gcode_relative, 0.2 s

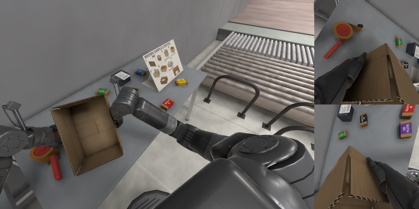R 479 -6 222, 32 84 -43, 36 -53 -77, 24, tips 56 104 75, 22 138 103, 4 148 107, -17 138 106, -37 117 92. L 487 80 221, 15 -89 -43, -45 -45 77, 24, tips 57 -104 74, 23 -137 104, 4 -148 107, -16 -136 107, -36 -115 94. Base. Head -32 46. Camera 66 -42 671, 58 -37 -73, -53 -85 1

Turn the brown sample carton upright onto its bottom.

T1 G91 G1 X12.5 Y-3.2 Z-6.7 A1.5 B11.4 C0.4 S23.4
T1 M100 (ring) 0.1 7.9 -8.3
T2 G91 G1 X12.4 Y-3.7 Z-6.5 A1.1 B11.4 C0.1 S23.6
T2 M100 (ring) 0.5 -4.0 -3.3
